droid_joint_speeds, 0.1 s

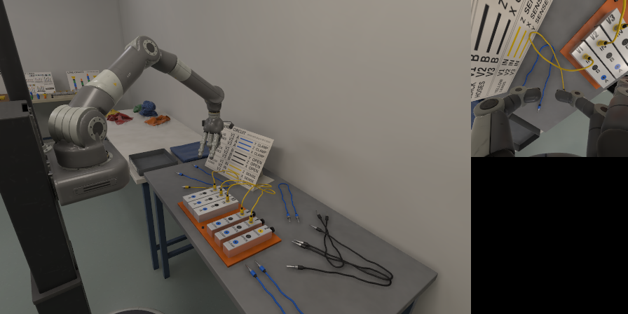R joints -39 56 -30 77 13 64 129, 675 233 1079, 0 0 -100, -80 -60 0, 23, tips 0 -27 157, 30 123 158, 0 20 159, -30 123 159. Torso joints 984. Base. Camera -29 -865 1619, 56 72 -41, 80 -60 3

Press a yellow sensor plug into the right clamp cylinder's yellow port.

[-0.02, -0.04, -0.01, 0.06, 0.01, -0.03, 0.01, 0.86, 0.000, 0.004, 0.014, 0.000, 0.031, -0.030, 0.000, 0.070, 0.032, 0.000, 0.024, -0.025, 0.000, -0.121, 0.000, 0.00]
